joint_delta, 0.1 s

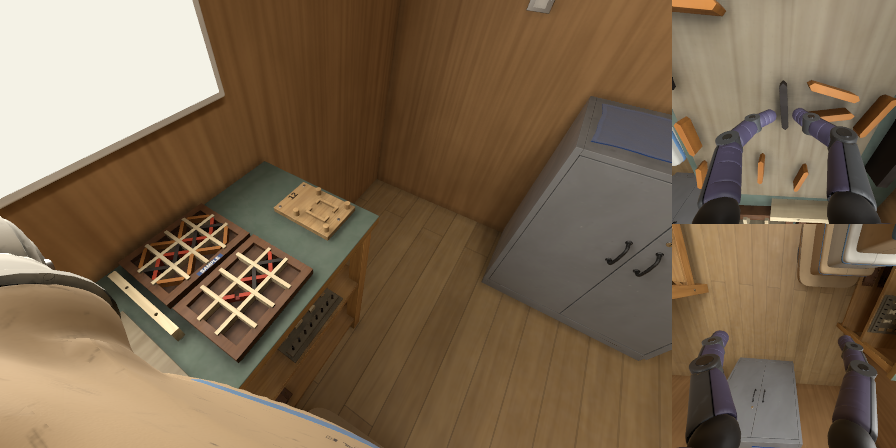R joints -15 133 18 136 -56 26 67, 262 -374 344, 0 0 -100, 0 100 0, 126, tips 0 -74 146, 0 74 147. L joints -32 79 -110 98 55 -14 -10, -185 507 53, 0 -1 -100, -6 100 -1, 18, tips 0 18 147, 0 -17 147. Torso joints 625. Base. Head 31 49. Camera 78 42 692, 56 34 -75, 52 -85 0

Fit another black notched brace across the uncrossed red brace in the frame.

L496493500490502498505499t500500500i500500500 B500500500
